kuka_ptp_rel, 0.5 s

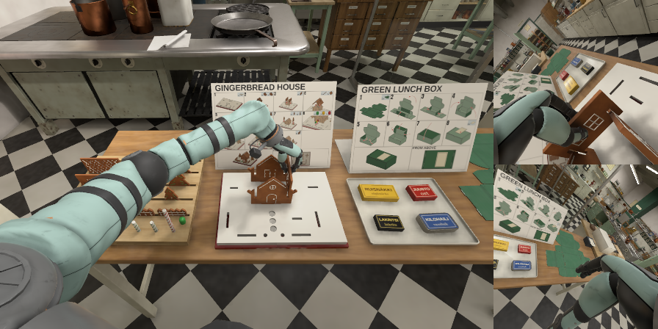R joints 129 107 -104 123 -126 99 -145, 395 -385 1277, -1 0 -100, 91 -42 -1, 81, tips 13 -10 103, 18 89 104, 3 90 105. L joints 57 32 -43 65 103 -75 -20, 571 99 978, 0 -3 -100, -35 94 -2, 1, tips 12 -33 104, 17 -47 105, 4 -47 105. Torso joints 351. Base. Camera 87 29 1484, 65 27 -71, 37 -93 -1

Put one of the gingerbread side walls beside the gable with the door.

L: PTP_REL {A1 -0.75, A2 -0.89, A3 0.04, A4 -1.55, A5 -0.64, A6 1.02, A7 -1.89}
L: GRIP(0.0)
